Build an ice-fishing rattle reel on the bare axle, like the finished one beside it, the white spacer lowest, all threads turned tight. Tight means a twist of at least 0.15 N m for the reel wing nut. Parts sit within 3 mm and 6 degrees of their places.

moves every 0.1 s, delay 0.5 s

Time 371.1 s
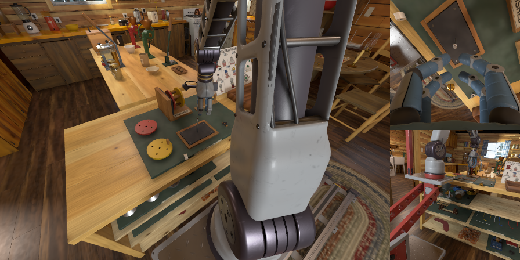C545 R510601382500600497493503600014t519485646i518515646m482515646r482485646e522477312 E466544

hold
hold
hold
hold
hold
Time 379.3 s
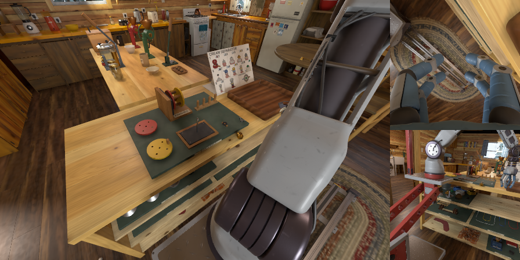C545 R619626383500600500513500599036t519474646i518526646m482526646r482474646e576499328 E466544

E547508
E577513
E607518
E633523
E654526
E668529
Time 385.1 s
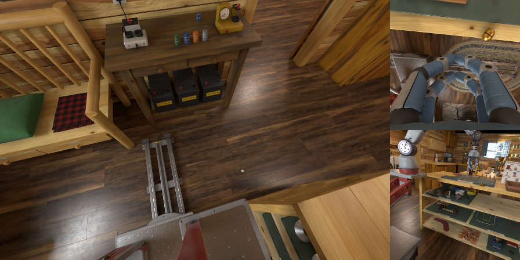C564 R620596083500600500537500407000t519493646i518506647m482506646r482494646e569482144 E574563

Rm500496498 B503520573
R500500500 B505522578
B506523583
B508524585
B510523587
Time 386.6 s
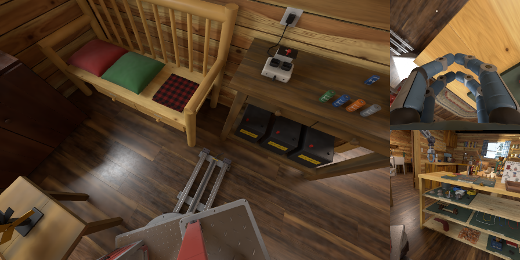C564 R620596083499600500537500407000t519493646i518506646m482506646r482494646e569483144 E574563

Rm500497498 B507505534
B505503525
B503502515
hold
hold
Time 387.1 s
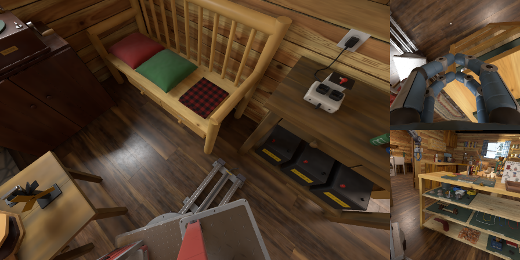C564 R620595082499600500537500407000t519493646i518506646m482506646r482493646e569482144 E574563

hold
hold
hold
E497499
E482497
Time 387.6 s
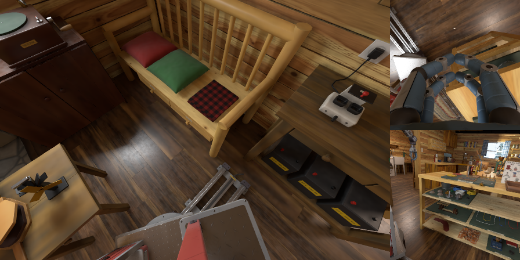C564 R620596083500600500537500407000t519493646i518506646m482506645r482493646e569483144 E574563

E458493
E428488
E398482
E371477
E349474
E333471
Ri500496499 E323470
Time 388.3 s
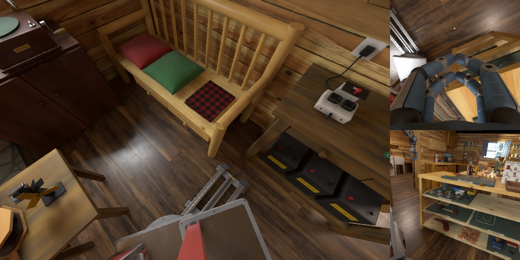C563 R633596093500600500545500411000t519493646i518506646m482506645r482493646e576483150 E570562

E321469
E326470
E338472
Rt500503499 E356476
E380480
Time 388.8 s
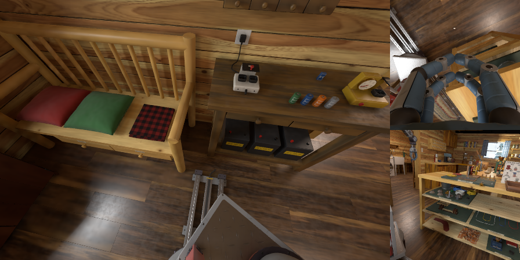C556 R691598210500600500592500460000t519493646i518506646m482506645r482493646e612485217 E529555

E410485
E442490
hold
hold
hold
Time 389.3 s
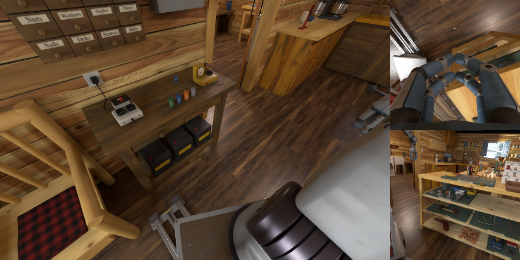C548 R642601359500600500590500543000t519493646i518506646m482506645r482493646e584488304 E481547

hold
Rt500502499
hold
hold
R500501500
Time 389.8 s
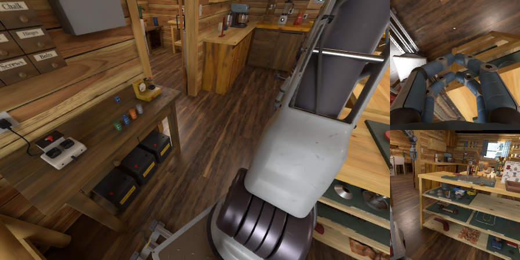C545 R604602391500600500576500565000t519493646i518506646m482506645r482493646e562489323 E466544

R500504500e499504501
R499508501e498508502
R499512501e498511502
R500515500e498514502
R500519500e497518503
R500522501e497521503
R500525500e498522504
R500528500e499523505
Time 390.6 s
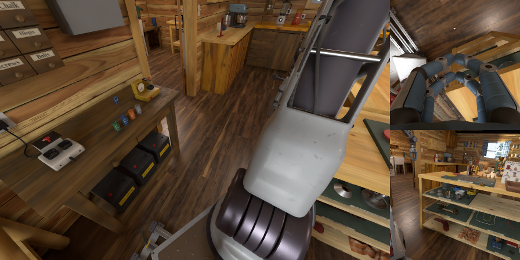C545 R604602391500600500576500565000t519493646i518506646m482506645r482493646e562489323 E466544

R500527500e499522504
R500524500e498521503
R500521499e498520502
R500520500e498520501
R501520500e498520501
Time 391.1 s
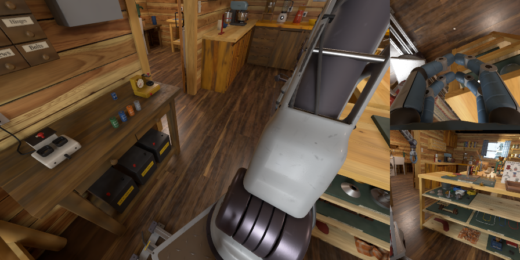C545 R606603388500600500576500565000t519493646i518506646m482506645r482493646e563489322 E466544

R500522500e499521502
R500522499e499521501
R500522500e499522501
R501521500e499522501
R500523500e499522501
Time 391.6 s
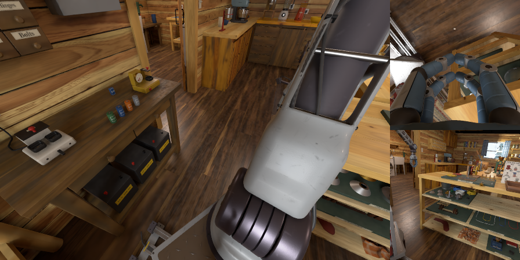C545 R607604386500600500576500565000t519493646i518506646m482506645r482493646e564489321 E466544

R500522499e499522501
R500522500r500504499e499522500
R500523500e500522500
R500523500e500522501
R500522499m500496499e500522500
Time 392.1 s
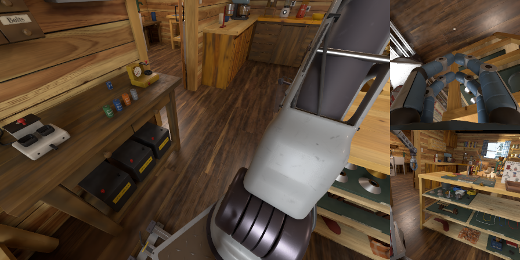C545 R609604385500600500576500565000t519493646i518506646m482506645r482493646e564489320 E466544

R501521499e500522499
R500523500e500523500
R500522500e500522499
R500523500e500522500
R501521499e501522499
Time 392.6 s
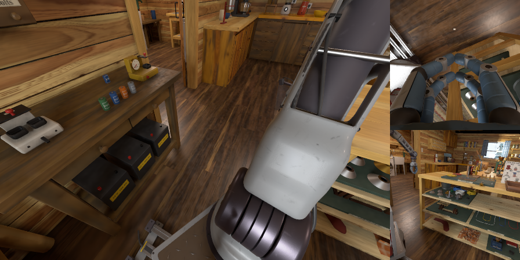C545 R609604384500600500576500565000t519493646i518506646m482507645r482494646e564489320 E466544

R500522500e501523499
R500522500e501523499
R500521500e501522498
R500521499e501522498
R500522500e501523498
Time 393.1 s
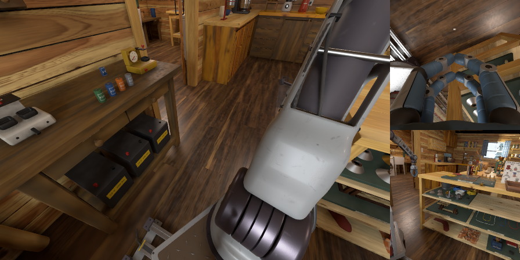C545 R609604384500600500576500565000t519493646i518506646m482507646r482494646e564489320 E466544

R500523500e502524499
R500522500e502523498
R500521500e502523498
R500522500e502523498
R500522500e502523498
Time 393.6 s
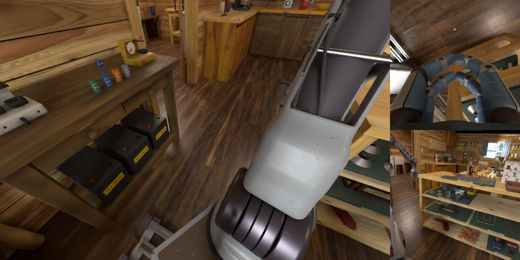C545 R608603385500600500576500565000t519493646i518506646m482507646r482494646e564489320 E466544

R500522500r500503498e502523497
R500519500e502523496
R500516500e501522495
R500512500e501516496
R500508501e501510498
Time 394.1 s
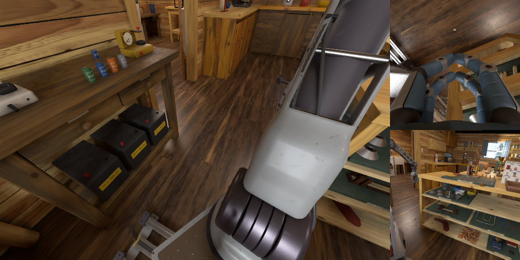C545 R607603387500600500576500565000t519493646i518506646m482507646r482494646e564489321 E466544

R500504501
hold
hold
hold
R500510499
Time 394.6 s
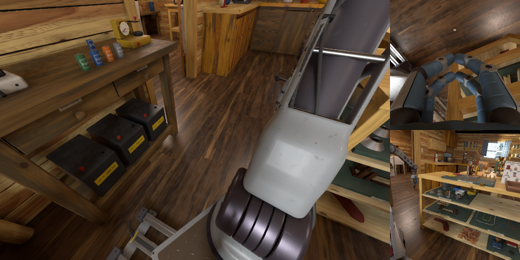C545 R605602389500600500576500565000t519493646i518506646m482506646r482493646e562488322 E466544

R500521499
R501539499
R501553498
R501563497
R501564498
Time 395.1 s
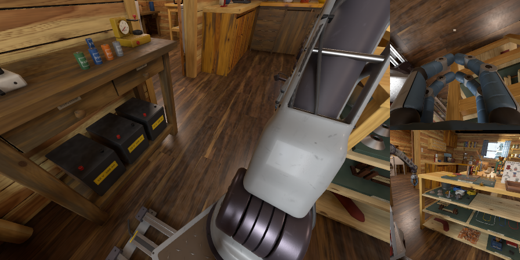C545 R605603390500600500576500565000t519493646i518506646m482506646r482493646e563489323 E466544

R501565498
R501565498
R501565498
R501565498
R502565498
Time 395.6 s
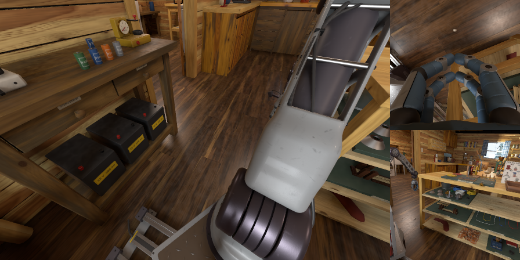C545 R605628389500600499576501565000t519493646i518506646m482506646r482493646e570499333 E466544

R502565498
R501565497
R501565497501499500500
R501564498
R501564498
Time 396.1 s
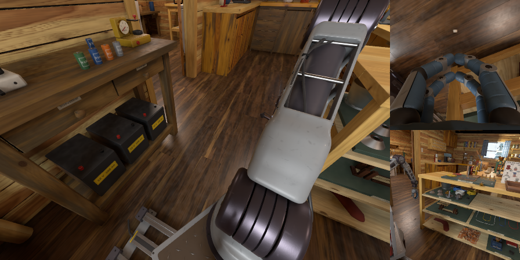C545 R606661388500600499576501565000t519493646i518506646m482506646r482493646e579519346 E466544

R501565498
R501565498
R501565498
R501564498
R501563498
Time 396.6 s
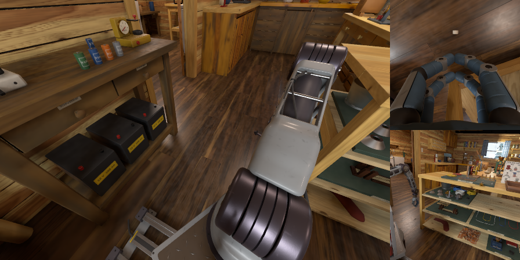C545 R607694387500600500576501565000t519493646i518506646m482506646r482493646e586545355 E466544

R501559499
R500546499
R500531500
R501514501
R500505500
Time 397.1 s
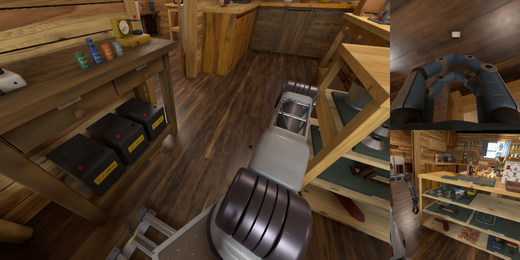C545 R607727386500600500576501565000t519493646i518506646m482506646r482493646e589575358 E466544

R500500500
hold
hold
R496505506
R492510511
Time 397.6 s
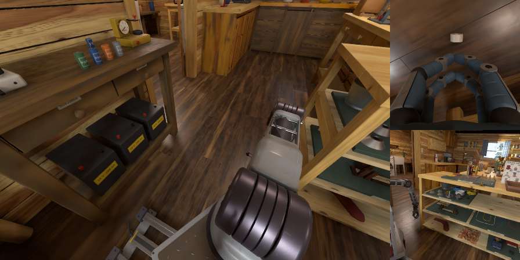C545 R607741385500600500576500565000t519493646i518506646m482506646r482493646e589590357 E466544

R491514512500501500500
R495515509
R497515504
R499512502
R500507500
Ri500498499
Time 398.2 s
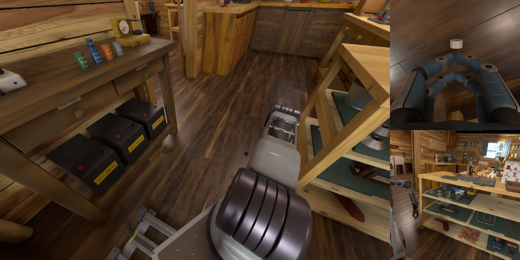C545 R605744389500600500576500565000t519493646i518506646m482506646r482493646e586594358 E466544

R501503497
R502503496
R503503495
R502503495i500499500
R502503495
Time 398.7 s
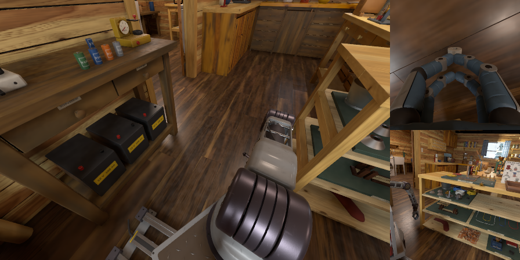C545 R604749390500600501576500565000t519492646i518504645m482506646r482493646e585599358 E466544

R502504495t500502499
R503504495
R502505495499500499500i500500501
R502505495
R502505495
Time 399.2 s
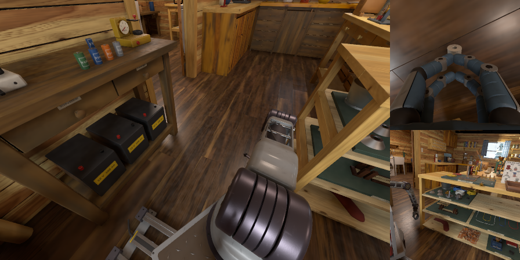C545 R606749389500600501576500565000t519492646i518504644m482506646r482493646e586599357 E466544

R503505494
R503503494
R504499494
R505493494i500499499m500497498
R505487495t500496500i500504500m500504500r500497500
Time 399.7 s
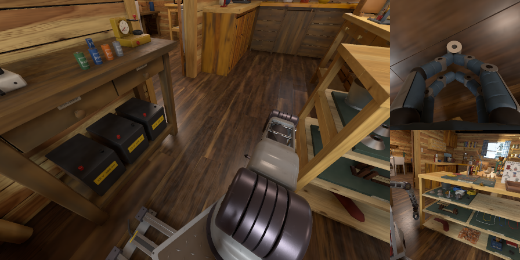C545 R607749387500600501576499565000t519491646i518504644m482506646r482493646e587599356 E466544

R504483496t500486501i500515501m500515501r500485501
R502487498t500481501i500521501m500522501r500478501
Ri500518501m500519501
Ri500510500m500511500r500490500
R500500500m500503500
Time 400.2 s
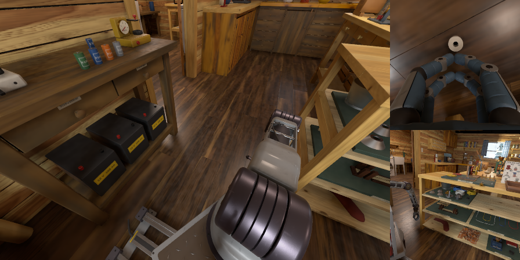C545 R609748384500600500576500565000t519492646i518507645m482507646r482493645e589597355 E466544

hold
R497502504r500501500
R492506510t500501500i500499500m500499500
R488512513
R490518512m500499500
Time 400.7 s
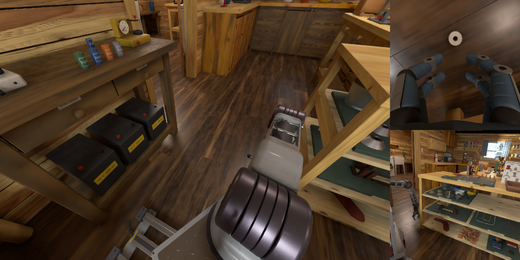C545 R610744383500600500576500565039t519473647i518527646m482528647r482472646e590593355 E466544

R494520508t500503500i500498500m500497500r500502500
R497518503i500497499m500497499r500503499
R499511501t500506498i500492498m500491498r500509498
R500505500t500501500i500498500m500498500r500502500
Rt500503500i500498500m500497500r500502500
Rt500498501i500502501m500502501r500498501
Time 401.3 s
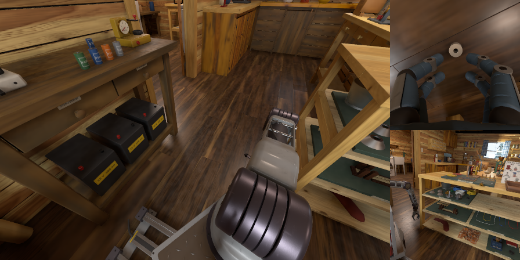C545 R606750388500600500576500565037t519474647i518526646m482527647r482473646e585601357 E466544

Rt500502501i500499501m500498501r500501501
Rt500504501i500497501m500496501r500503501
Rt500505500
Rt500505500i500495500m500495500r500505500
Rt500502499i500499499m500498499r500501499
Rt500506498i500493498m500493498r500506498
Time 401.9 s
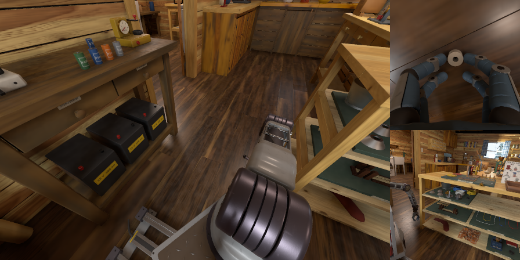C545 R605754388500600500576500565028t519478646i518522646m482522646r482477646e585604356 E466544

Rt500510496i500487495m500488495r500511496
Rt500511496i500483494m500486494r500514495
hold
Rt500511496m500495498
Rt500510497i500486496m500498500r500502500
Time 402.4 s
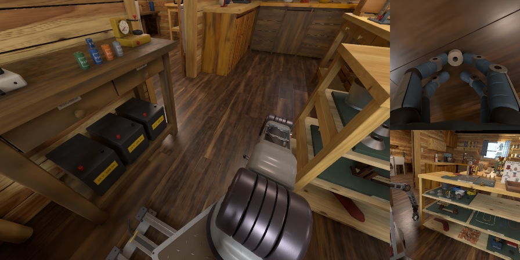C545 R605754388501600500576500565022t519482647i518520647m482517646r482482646e585604356 E466544

Rt500509497i500487496m500499500r500501500
Rt500508497i500488496m500500501r500500501
R500499500t500506498i500491497m500502501r500498501
R500494500t500505498i500492498m500504502r500497501
R500487500i500493498m500504501r500496501
R500478500t500504498i500494498m500504501r500496501
R500469500t500504499
R500455501500498500500t500505498i500492497m500500501r500499500
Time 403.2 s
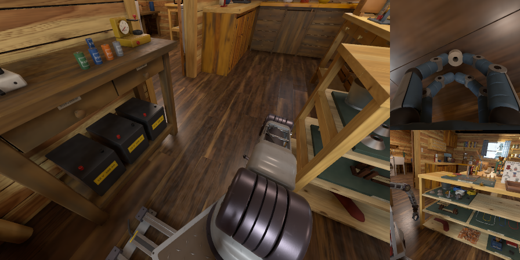C545 R605754388500600500576500565019t519484647i518519647m482506643r482492644e585604356 E466544

R500444501500496500500t500508498i500489497m500496499r500503499
R500437502500493500500t500508497r500504498
R499437502499490501500r500504499
R499436502499489501500i500490497m500500499r500501500
R499436502499488500500t500506498i500491497m500502500r500499501
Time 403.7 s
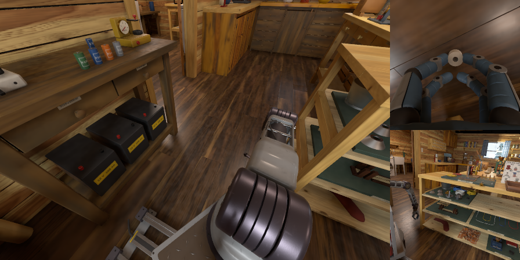C545 R605743388501600500576499565020t519483647i518519647m482511645r482487645e586590359 E466544

R499436502500488500500t500505498i500492497m500503501r500497501
R498437502499487500500
R499437502499487500500i500493498
R499436503499488500500i500492497m500499500
R499436503500488501500t500507498i500490497r500502500
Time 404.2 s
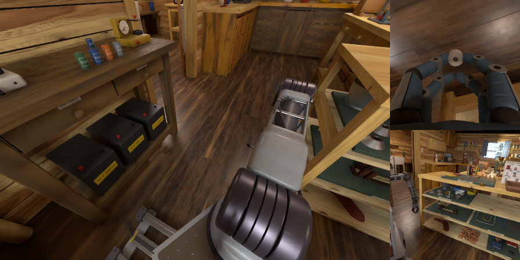C545 R605712389500600500566499575019t519484647i518519647m482507643r482491644e586558359 E466544

R498436503500488501500m500498499r500502499
R498437503499487500500
R498437503499487500500i500491497
R498437503499488500500t500506498m500501501r500499501
R499436503500488500500i500492498r500498501
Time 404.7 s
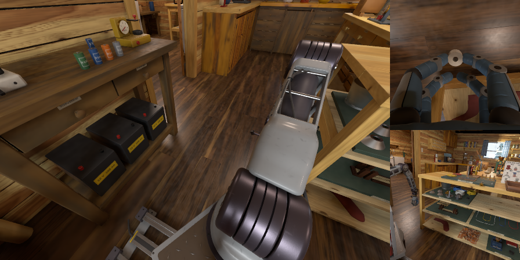C545 R604679390501600500548499588020t519483647i518519647m482509644r482488644e581530352 E466544

R499436503500487500500t500505498m500502501
R498437503500487500500i500493498
R498437504499488500500r500498500
R498437504499488500500i500493498m500501500
R498438504500488500500
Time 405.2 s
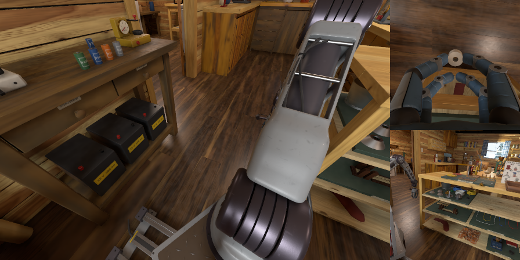C545 R604647392501600500527500596020t519483647i518519647m482509644r482490644e572508341 E466544

R498442503500489500500i500491497m500499499r500501500
R499455502499491501500t500506498i500490497m500498499r500503500
R499470502499494501500t500507497i500489496m500497499r500503499
R500486501500497500500
Rt500507498i500490497m500499500
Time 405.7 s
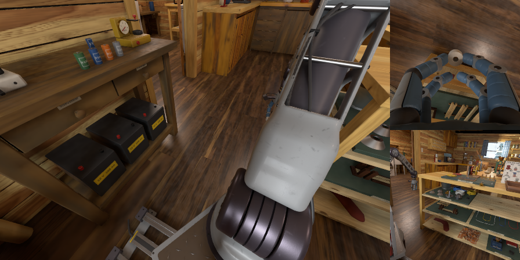C545 R603615394501600500505500600020t519483647i518519647m482510645r482487644e564493328 E466544

hold
hold
hold
Rt500505498i500492498m500502501r500498501
R500498501i500493498
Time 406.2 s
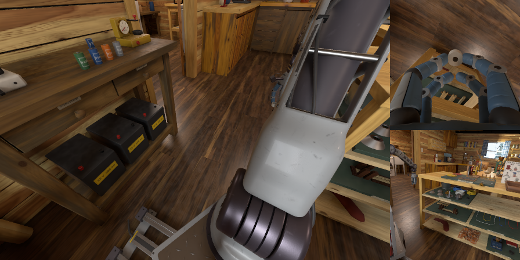C545 R602598395500600501494500600019t519483647i518519646m482508644r482490644e561488323 E466544

R499495501m500503501r500497501e499495501
R499491501t500504499i500493498e499490502
R500487500e499486503
R500484500t500505498i500492497m500500499e499483503
R500480500m500499500r500501500e498479503
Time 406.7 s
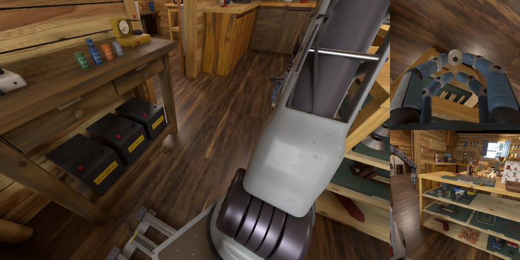C545 R602598395500600500494500600020t519483647i518519647m482509644r482489644e561488323 E466544

R500477500e498476503
R500474500t500507497i500491497m500498499r500502499e497475502
R500472500i500490497m500497499r500503499e497475501
R500474500e497476501
R500477500t500508497i500489496m500498499e498477502
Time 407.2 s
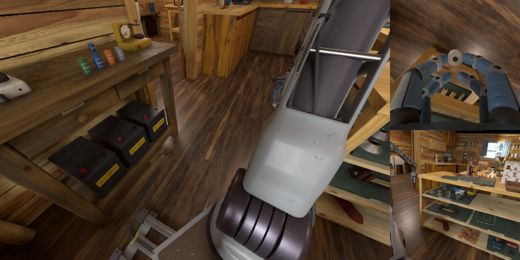C545 R603598393500600500494500600020t519483647i518519646m482510644r482487645e561488322 E466544

R500478500t500508498r500502500e499477502
R500478500r500501500e499477502
R500477500e499477501
R500479500e499478501
R501479499t500507497i500491497m500501500r500499500e500478501
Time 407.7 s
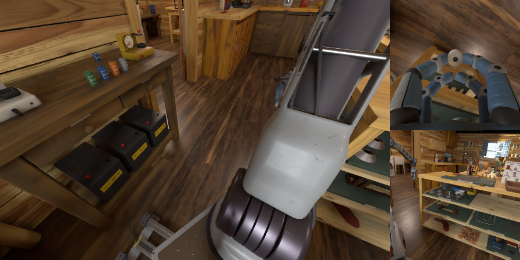C545 R605596391500600500494500600019t519483646i518519646m482508644r482490644e561487321 E466544

R500479499t500506498i500492498m500503501r500497501e500478501
R500478500t500505498i500493498e500478501
R500479500r500497501e500478501
R500478500e500478501
R500478499m500501501r500499500e500478500
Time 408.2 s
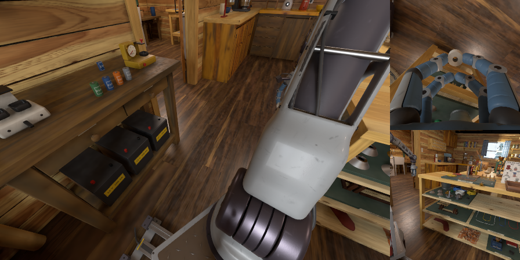C545 R606596389500600501494500600019t519483647i518519646m482507643r482491644e561486320 E466544

R500478499i500492498e500478500
R500479499t500506498i500491497m500499500r500501499e501478500
R500479500r500501500e501478501
R500478500e501478500
R501478500e501478500
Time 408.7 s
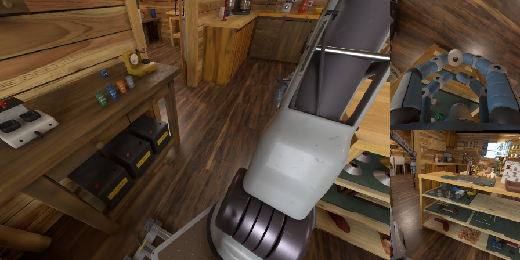C545 R606596389500600500494500600020t519483647i518519647m482510644r482488645e561486319 E466544

R500476500e501478499
R500478500e501479499
R500479500e501480499
R501479500i500492498m500501500e502480499
R500479500t500505498r500499500e502479499
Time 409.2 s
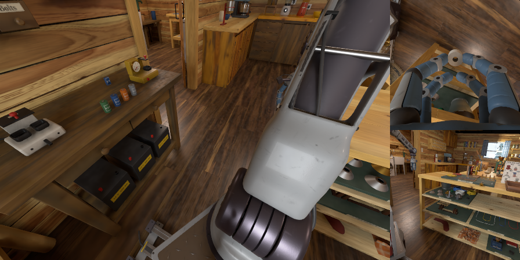C545 R606597389500600500494500600020t519483647i518519646m482509644r482489644e562486320 E466544

R500477499i500493498e502478498
R500478499e502479498
R501478500e502479498
R500479500t500506498i500491497m500499500r500502500e503480499
R500478500t500507498i500490497m500498500e502479498
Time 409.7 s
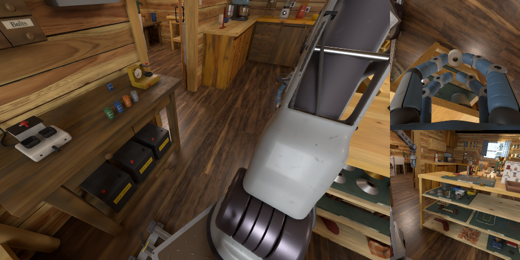C545 R605596390500600500494500600020t519483647i518519647m482510644r482489645e561487320 E466544

R500477500e502479498
R500477500e503479498
R500477500t500505498i500492497m500501500r500499500e503479498
R500479500i500493498m500503500r500498500e503480498
R500482500t500504499i500494499m500504501r500496501e504481499
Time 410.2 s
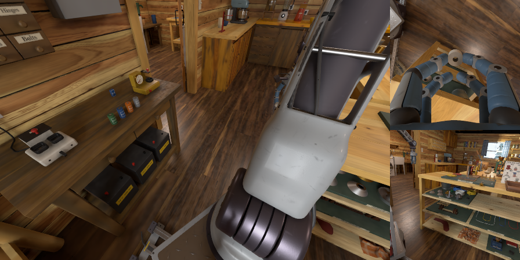C545 R604597392500600500494500600020t519483647i518519647m482509644r482489645e561487321 E466544

R499485501e504483500
R500489501t500505498i500492497m500499500r500499500e503488500
R500493501r500501499e502493500
Ri500493497m500499499
R499498500t500506498i500492498m500499500
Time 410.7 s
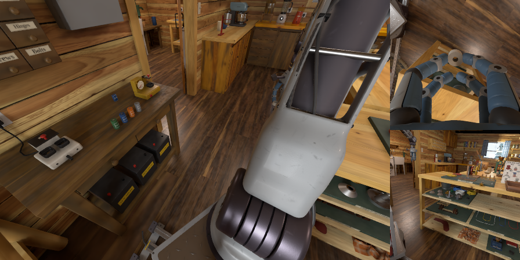C545 R602597395500600500494500600020t519483647i518519647m482511644r482488645e560488323 E466544

Rt500507497i500490497m500498499r500503499
Rt500508497i500488496m500496499r500504499
hold
hold
Rt500507498i500489497 B500499498
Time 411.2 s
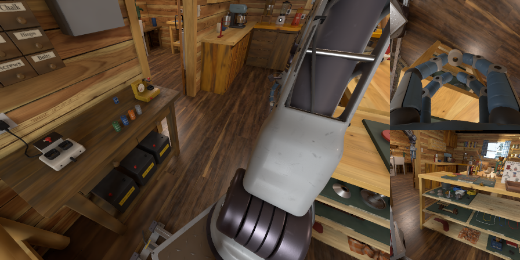C545 R601598397500600500494500600020t519483647i518519646m482510644r482488644e560489325 E466544

Ri500490497m500501500r500499500 B498499491
Rt500506498i500491497 B496498482
Rm500503501r500498501 B493496472
Ri500492497r500498501 B491494462
Rt500505498i500493498r500498501 B489493452
